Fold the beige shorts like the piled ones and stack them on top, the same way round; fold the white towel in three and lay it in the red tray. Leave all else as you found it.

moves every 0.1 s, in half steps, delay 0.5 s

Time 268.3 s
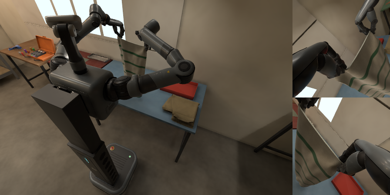C544 R498607485492599512501488599000t514537624i524552625m506551626r487547621e541589377 L450594503516597518416523451000t512461623i523455623m506449626r487452621e348607481

R489470500507514494500 L492500508497478497500
R491480501506510496500 L494498504499484497500
R496488498t507533485 L497498503
L500500500500498500500
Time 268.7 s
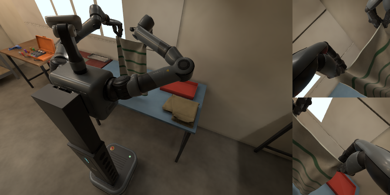C544 R496599484500598520514481597000t513537624i524552625m506551626r487547621e541587378 L447593505515597519429524433000t512461623i523455623m506449626r487452621e347605481

R500500500
hold
hold
hold
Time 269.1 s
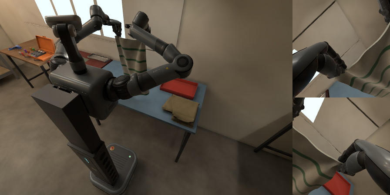C544 R494594484505597524522475594000t513537624i524552625m506551626r487547621e540585382 L446593507515597519440524424000t512461623i523455623m506449627r487452621e348604481

hold
hold
hold
hold
